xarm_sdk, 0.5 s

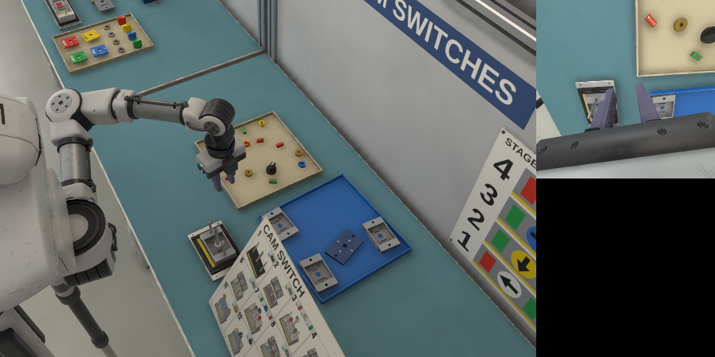R 582 164 123, 0 -1 -100, 95 32 -1, 30. Base. Camera 402 -658 1153, 22 60 -77, 94 -34 0
arm.set_servo_cartesian([581.6, 163.6, 122.9, -179.7, 0.4, 108.8])
arm.set_gripper_position(229)
base.move(0.0, 0.0, 0.0)

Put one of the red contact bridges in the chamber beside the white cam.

arm.set_servo_cartesian([636.0, 269.0, 83.1, -180.0, 0.3, 117.8])
